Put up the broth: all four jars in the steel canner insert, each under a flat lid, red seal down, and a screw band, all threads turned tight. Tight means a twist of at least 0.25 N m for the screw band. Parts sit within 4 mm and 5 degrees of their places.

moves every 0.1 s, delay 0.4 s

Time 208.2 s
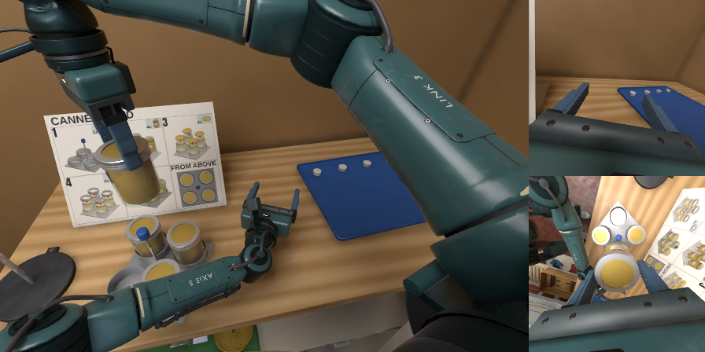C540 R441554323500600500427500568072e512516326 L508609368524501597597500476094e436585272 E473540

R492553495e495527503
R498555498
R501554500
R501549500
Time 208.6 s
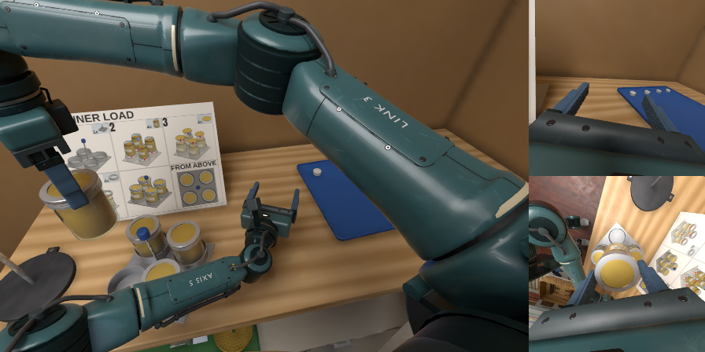C540 R426567314500600501427500568072e500524320 L508609368524501597597500476094e437585272 E473540

R501539500
R501525500
R500510500
hold
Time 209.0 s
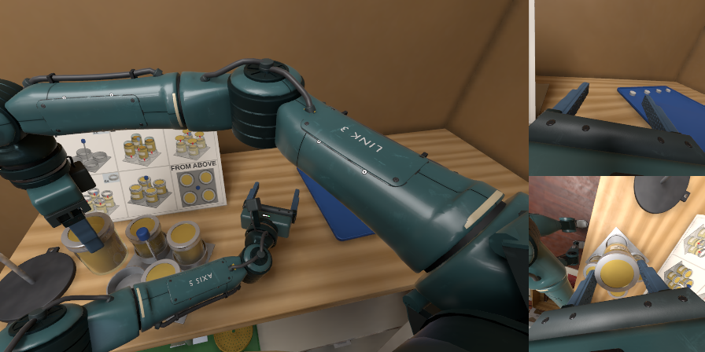C540 R425591313500600500426500568072e500536322 L508609368524501597597500476094e437585272 E473540

hold
hold
hold
hold
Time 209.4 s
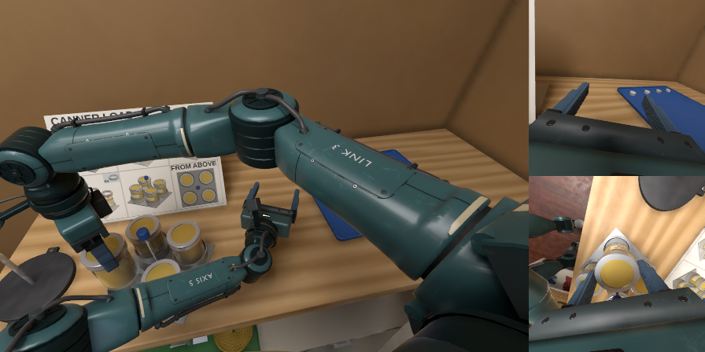C540 R425600314500600500426500568072e500540322 L508609368524501597597500476094e437585272 E473540

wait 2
R500511499
R500523498
R500526497
R500520499
R500516500
R500513500500499499500
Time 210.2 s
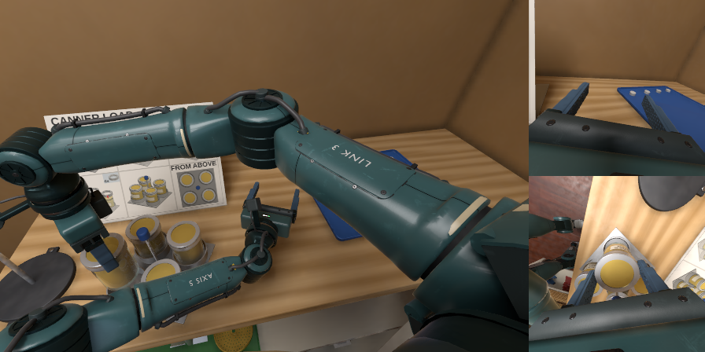C540 R424603313500600500426500568072e499543322 L508609368524501597597500476094e436585272 E473540

R500510499e499503498
R500507499500500500500e499501499
R501503500e499501500
R501502500e500501500
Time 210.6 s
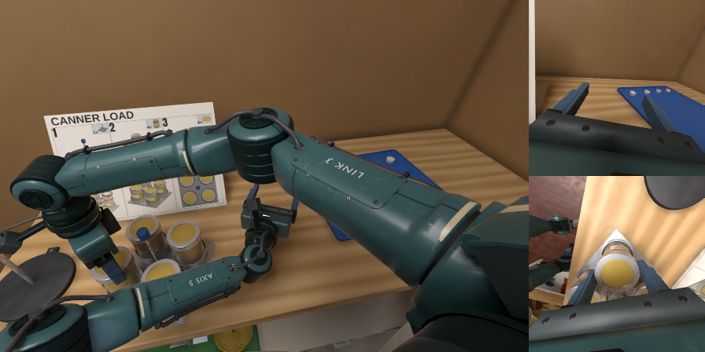C540 R424612313500600500426500568072e498548321 L508609368524501597597500476094e436585272 E473540

Re500501500
hold
R500503500499500499513
hold
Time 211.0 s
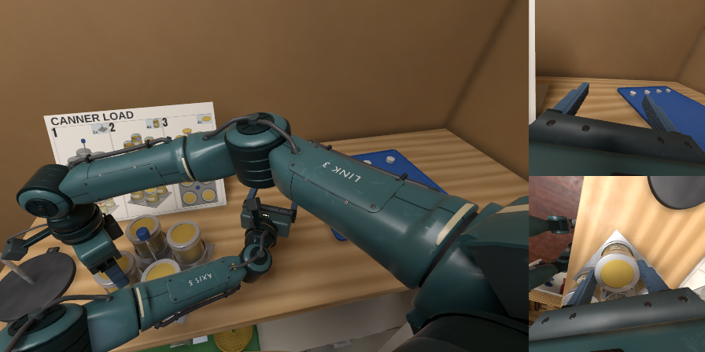C540 R424614313500600501426499567072e498548321 L507609368524501597597500476094e436585272 E473540

hold
R501500500500500500500
hold
hold
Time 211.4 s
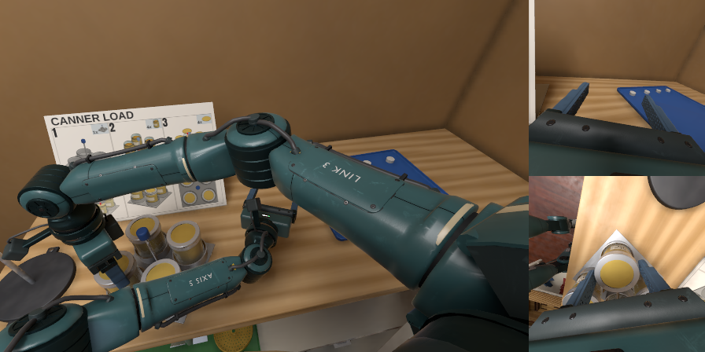C540 R424615313500600500426500567083e498548321 L507609368524501597597500476094e436585272 E473540

hold
R499487500500500500516
R500472500
R505462498
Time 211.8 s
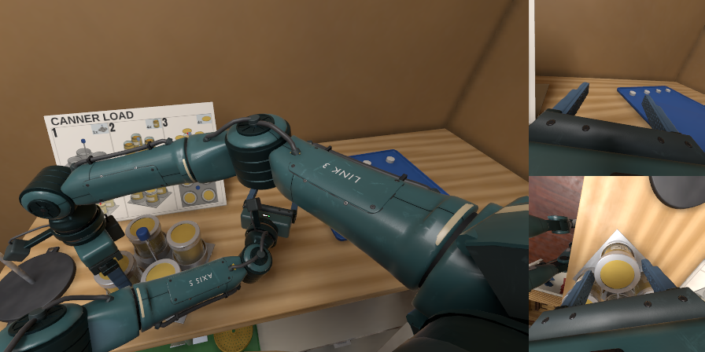C540 R424615313500600500426500567085e498548321 L508609368524501597597500476094e436585272 E473540

R511459496e512475509
R515458494
R518459492
R519461491
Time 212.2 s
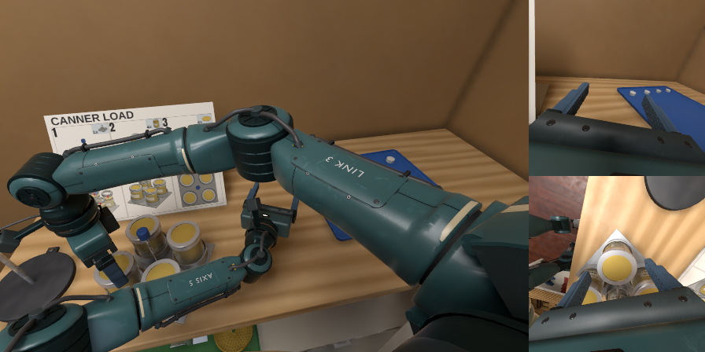C540 R425605313500600500426500567101e500543322 L508609368524501597597500476094e436585272 E473540

R519464492
R516473493
R513484495
R507493497
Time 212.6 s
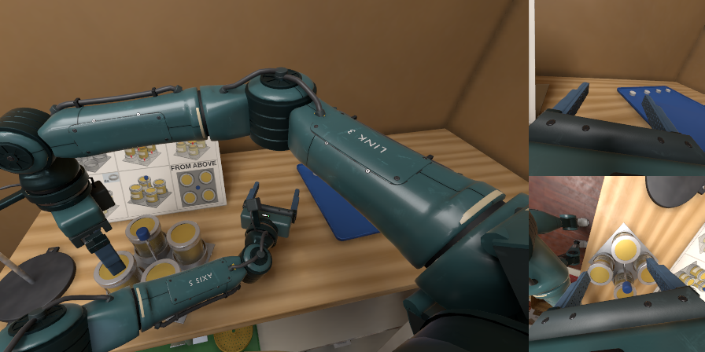C540 R433588310500600500426500567101e506533327 L507609368524501597597500476094e436585272 E473540

hold
hold
hold
hold
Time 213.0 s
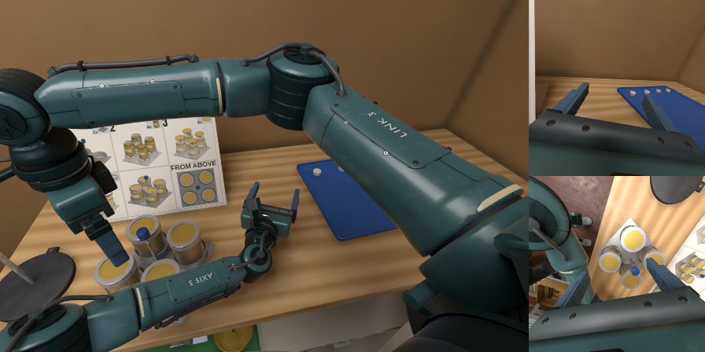C540 R438580307500600500426500567101e510529329 L507609368524501597597500476094e436585272 E473540

hold
hold
hold
hold
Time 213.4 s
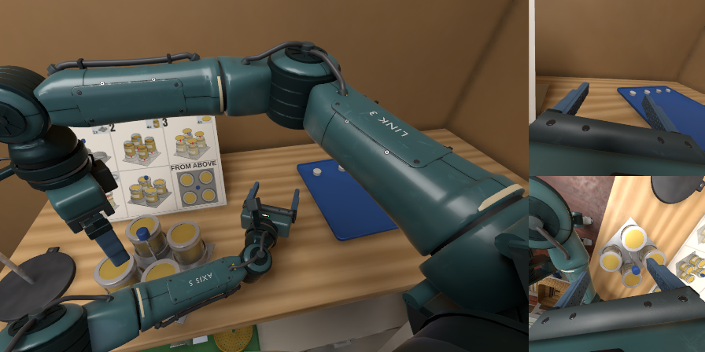C540 R438580307500600500426500567101e510529329 L507609368524501597597500476094e436585272 E473540

hold
hold
hold
hold
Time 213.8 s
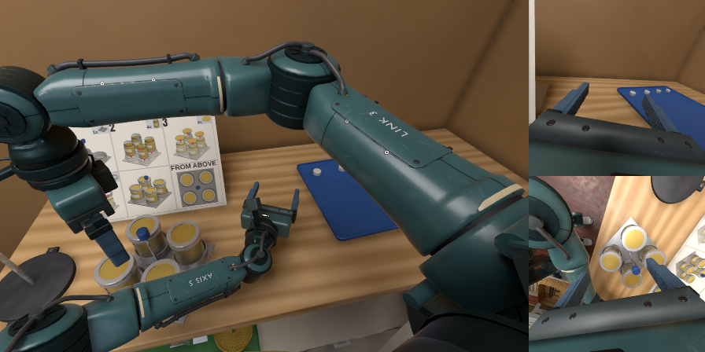C540 R438580307500600500426500567101e510529329 L507609368524501597597500476094e436585272 E473540

hold
hold
hold
hold
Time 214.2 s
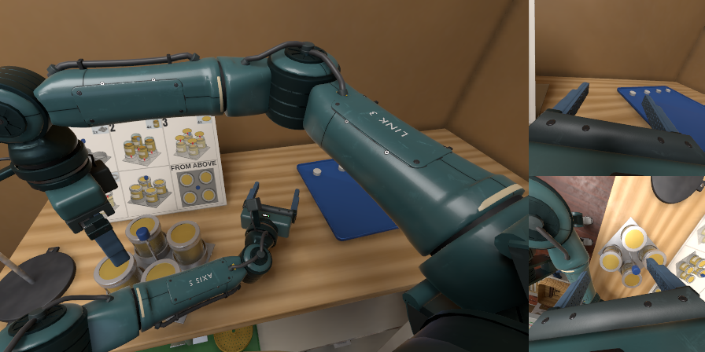C540 R438580307500600500426500567101e510529329 L507609368524501597597500476094e436585272 E473540

done
